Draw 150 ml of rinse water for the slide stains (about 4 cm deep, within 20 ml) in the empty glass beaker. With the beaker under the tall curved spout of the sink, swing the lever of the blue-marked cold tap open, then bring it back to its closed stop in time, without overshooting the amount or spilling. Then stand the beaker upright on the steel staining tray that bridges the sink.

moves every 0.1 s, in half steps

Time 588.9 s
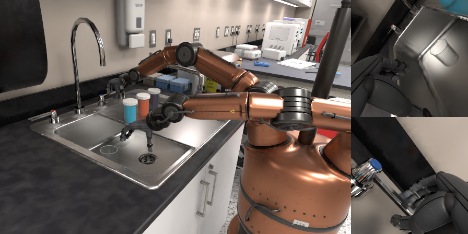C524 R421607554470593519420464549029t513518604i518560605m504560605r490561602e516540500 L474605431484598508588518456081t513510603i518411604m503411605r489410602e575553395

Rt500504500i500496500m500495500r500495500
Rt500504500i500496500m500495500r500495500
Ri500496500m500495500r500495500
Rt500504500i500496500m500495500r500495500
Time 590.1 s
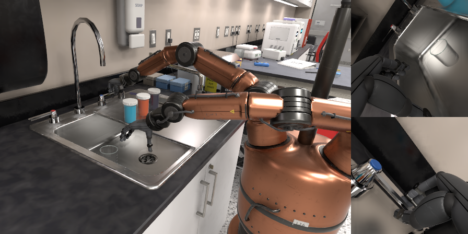C524 R421607554469593519420464548005t513526605i518546606m504543606r489546603e516540500 L474605431484598508588518456081t513510603i518411604m503411605r489410602e575553395

Rt501518494i499492496m500496497r500496498
R501498498t504533484i499483490m500491494
Rt506541474i498477485m501488492r501494497
Rt506536477r501493497
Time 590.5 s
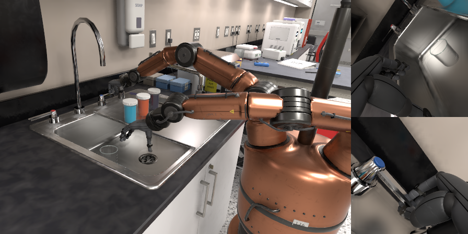C524 R421608554470594518420465549000t513535602i516542604m502539603r489544601e516540500 L473605431484598508588518456081t513510603i518411604m503411605r489410602e575553395

Rt506532480
Rt505531480m501493496
hold
R501488498500502500500t505532479r501495498
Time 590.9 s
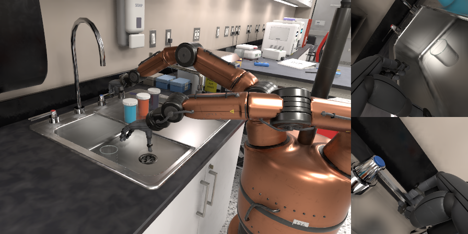C524 R422609554470594518420465549000t513536602i518542603m504538602r489543601e516540500 L474605432484598508588518456081t513510603i518411604m503411605r489410602e575553395

R504488493497514498500
R512490488494526494500
R517490482493534491500t505531481r501493496
R519488479493536491500r502492496
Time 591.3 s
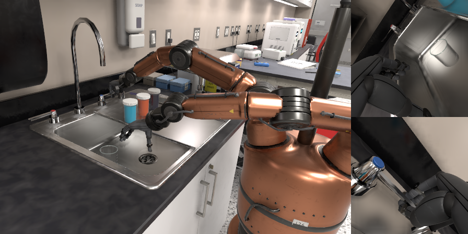C524 R424609553477595520429470564000t513536601i518542604m504538603r489544601e510539489 L473605432484598508588518456081t513510603i518411604m503411605r489410602e575553395

R518488478493538491500
R515488479492538493500t505531480
R514486476492538493500
R513486475492538493500i498479488r500493496
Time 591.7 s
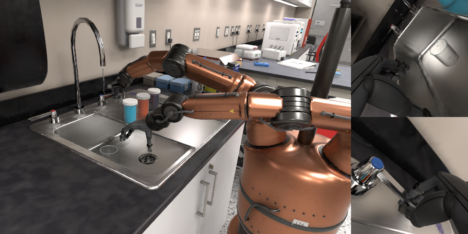C524 R427609550488597519448478582000t513536602i518542603m505539603r491544601e504543476 L473605432484598508588518456081t513510603i518411604m503411605r489410602e575553395

R508486479493526496500
R502486485t506531480
hold
hold
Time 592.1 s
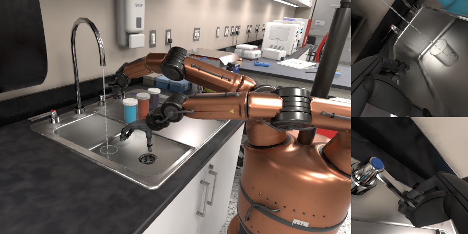C524 R428609549490598517454480587000t513536602i518543604m505539603r490543601e502545472 L473605432484598508588518456081t513510603i518411604m503411605r489410602e575553395

hold
hold
hold
hold
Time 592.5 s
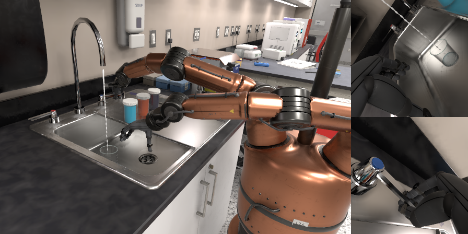C524 R428609548490598517454480587000t513536602i518543604m505539603r490543601e502545472 L473605432484598508588518456081t513510603i518411604m503411605r489410602e575553395

hold
hold
hold
hold
